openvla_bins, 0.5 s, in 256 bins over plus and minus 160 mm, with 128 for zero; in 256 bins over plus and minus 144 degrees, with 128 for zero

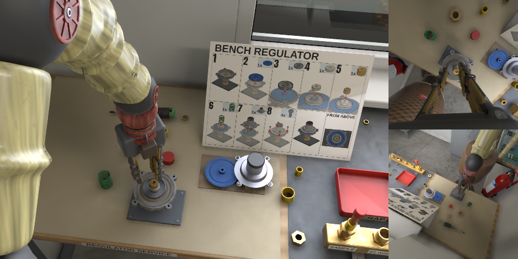R -110 100 934, -1 60 80, 89 -36 29, 30. Camera 950, 1 -61 -79

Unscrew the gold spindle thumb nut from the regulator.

138 134 130 128 136 138 58
